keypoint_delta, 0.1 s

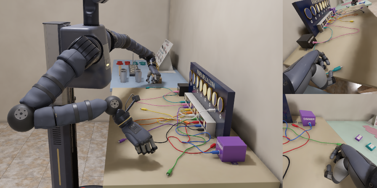R 34 532 978, 24 94 24, 72 0 -70, 10, tips 17 29 107, 18 65 107, 7 43 74, -10 40 66, -21 39 59. L 76 527 1950, -27 94 -21, -61 0 79, 10, tips 17 -29 106, 18 -65 108, 6 -43 74, -10 -40 66, -22 -39 60. Base. Camera 558, 1 30 96, 100 -2 0

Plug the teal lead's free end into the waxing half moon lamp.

R500500500503500497496500503t499500500i500500500m500500500r500500500l500500499 L493508496498500503503500496t500502500i500500500m500500500r500500500l501500499 B500500500
